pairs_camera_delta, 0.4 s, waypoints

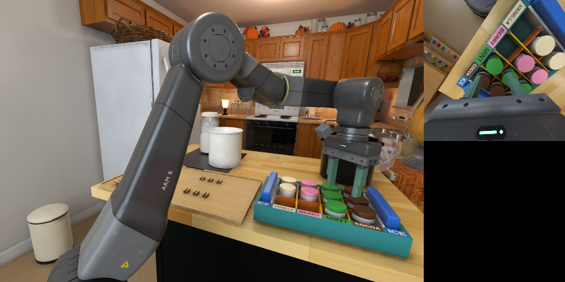R 330 113 516, -2 97 22, -36 -21 91, 57. Base. Camera 337, 2 -98 -22

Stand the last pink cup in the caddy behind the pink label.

position x=-132 y=-23 z=+77 | base forward=+0 left=+0 turn_left=+0.0
